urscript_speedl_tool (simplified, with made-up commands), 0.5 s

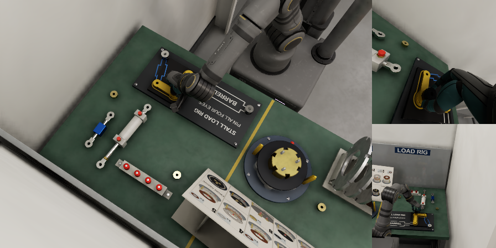R 5 1001 473, 0 100 0, -54 0 84, 19, tips 14 17 105, 12 61 105, 5 37 59. Base. Camera 1066, 4 94 33, 100 -4 0

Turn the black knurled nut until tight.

speedl(in_tool([0.000, 0.000, 0.000, 0.00, 0.00, 0.00]), a=5)
rq_move(247)
set_thumb([-0.025, 0.029, 0.000])
set_index([0.028, -0.026, -0.001])
set_middle([0.000, 0.000, 0.000])
set_base([0.000, 0.000, 0.000])
